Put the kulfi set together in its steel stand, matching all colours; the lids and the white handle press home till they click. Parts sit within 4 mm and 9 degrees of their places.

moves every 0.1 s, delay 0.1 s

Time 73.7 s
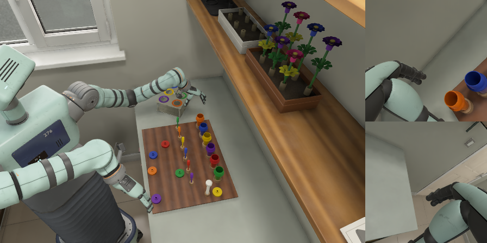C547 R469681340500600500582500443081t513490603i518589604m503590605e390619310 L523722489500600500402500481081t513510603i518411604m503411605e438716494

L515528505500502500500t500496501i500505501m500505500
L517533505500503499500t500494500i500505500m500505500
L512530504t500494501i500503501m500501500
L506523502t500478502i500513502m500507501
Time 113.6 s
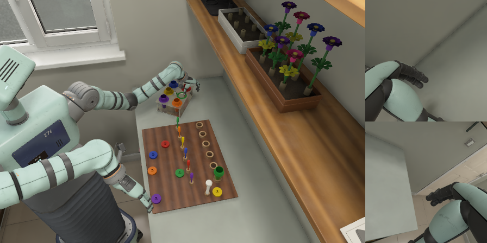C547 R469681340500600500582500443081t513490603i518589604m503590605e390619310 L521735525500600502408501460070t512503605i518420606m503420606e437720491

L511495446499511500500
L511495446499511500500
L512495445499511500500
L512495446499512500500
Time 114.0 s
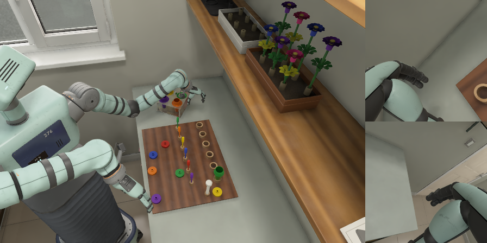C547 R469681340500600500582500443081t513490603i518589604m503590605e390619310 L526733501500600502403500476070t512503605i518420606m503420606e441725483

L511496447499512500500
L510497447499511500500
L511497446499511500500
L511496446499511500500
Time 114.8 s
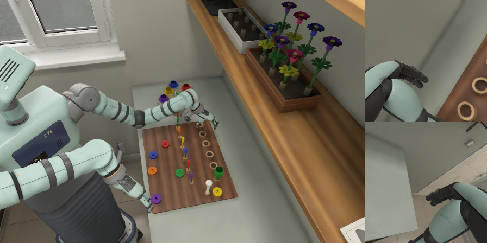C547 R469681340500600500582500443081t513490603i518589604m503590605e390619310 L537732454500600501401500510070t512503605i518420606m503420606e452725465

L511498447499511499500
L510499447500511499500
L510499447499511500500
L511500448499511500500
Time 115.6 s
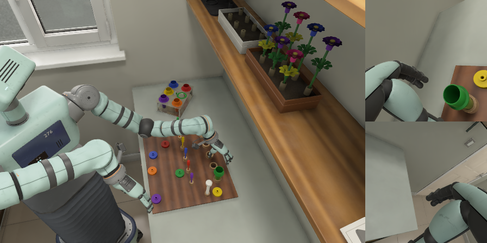C547 R469681340500600500582500443081t513490603i518589604m503590605e390619310 L547734408500600500409500541070t512503605i518420606m503420606e463718444

L500511496499501500500
hold
hold
L498498500
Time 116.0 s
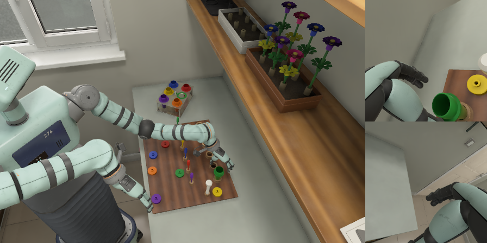C547 R469681340500600500582500443081t513490603i518589604m503590605e390619310 L548740405500600500410500544070t512503605i518420606m503420606e463718443

L498500499t500498500i500502500m500502500
L498510500t500492500i500507500m500507500
L498519501t500488500i500511500m500511500
L498518501t500489500i500511500m500511500
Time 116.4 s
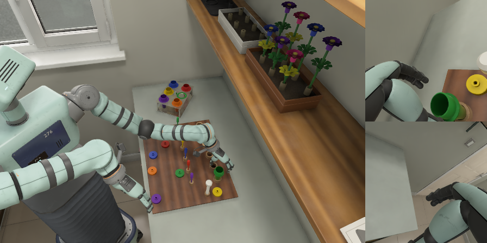C547 R469681340500600500582500443081t513490603i518589604m503590605e390619310 L547742405500600500410500544065t513500605i518422606m503422606e462719443

L498513500t500489500i500511500m500512500
Lt500490500i500511500m500513500
L498500499t500490500m500506499
Lt500492500i500506500m500506500
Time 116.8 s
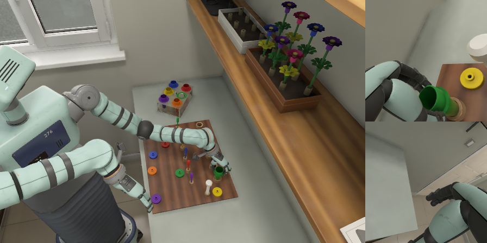C547 R469681340500600500582500443081t513490603i518589604m503590605e390619310 L547749405500600500410500544038t513487605i518436606m503437606e461720444

Lt500499499i500502499m501502499
Lt501496499i500505499m501504499
L499496500t501491498i500508498m500505498
L499485500t501489498i500507499
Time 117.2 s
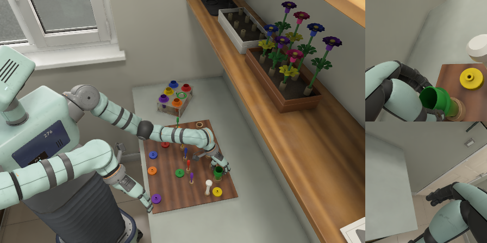C547 R469681340500600500582500443081t513490603i518589604m503590605e390619310 L547749405500600500410500544033t512486605i518440605m504440606e461720444

L498474502t501487498i500508499m500506499
L495469509500498500500
L492469519500495500500i499508498
L488476532500493500500
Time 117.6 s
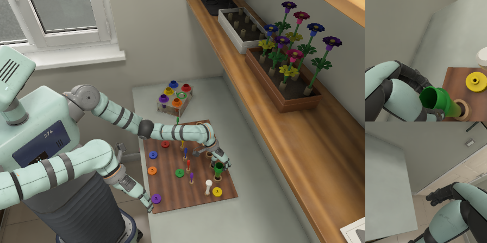C547 R469681340500600500582500443081t513490603i518589604m503590605e390619310 L547740407500600500410500543031t513484604i518441606m503441606e462719444

L485483543500491500500e489509516
L483487549500489500500
L483489549501489500500
L483490549501489500500
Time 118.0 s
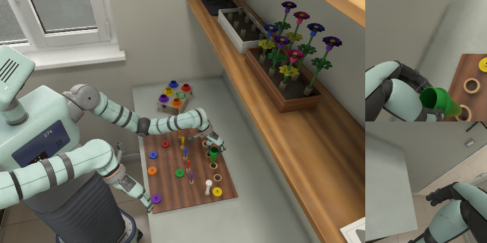C547 R469681340500600500582500443081t513490603i518589604m503590605e390619310 L541732424500600499405501531031t513485605i517441605m503441606e458723452

L483490550500488501500
L483491549500489501500
L483491549501489500500
L483491550501488500500
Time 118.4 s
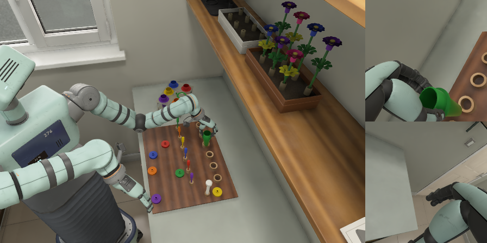C547 R469681340500600500582500443081t513490603i518589604m503590605e390619310 L535729446500600499401500514031t513485605i517441605m503441606e452726461

L482491550500489501500
L482492550500489501500
L483492549501489500500
L483492549501489500500
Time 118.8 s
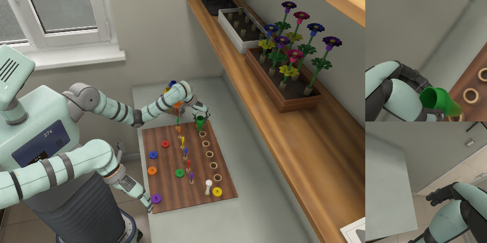C547 R469681340500600500582500443081t513490603i518589604m503590605e390619310 L528726468500600499400500497031t513485605i517441605m503441606e448727469

L483493550501488500500
L483493549501488500500
L483493549500489500500
L482494549500489500500
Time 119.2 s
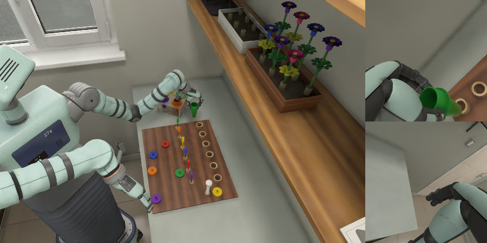C547 R469681340500600500582500443081t513490603i518589604m503590605e390619310 L522723490500600500402500480031t513485605i517441605m503441606e443726478

L482494549501489500500e494495515
L483494549501489500500
L483494549501489500500
L483495549501488500500
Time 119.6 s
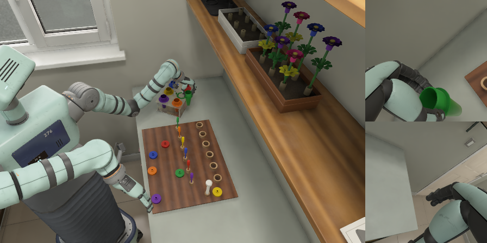C547 R469681340500600500582500443081t513490603i518589604m503590605e390619310 L515721512500600499407500464031t513485605i517441605m503441606e440723485

L483496547500489500500
L485501543500490500500
L487508536501492500500
L491514521501495500500
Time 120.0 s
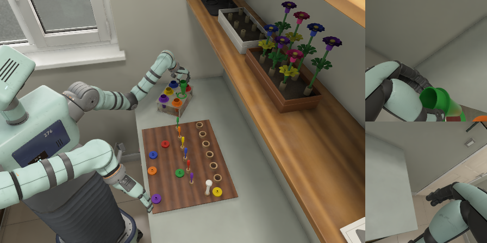C547 R469681340500600500582500443081t513490603i518589604m503590605e390619310 L508721533500600499414500449031t513485605i517441605m503441606e437719493

L496517508
L498511501
hold
L499499499501500500500
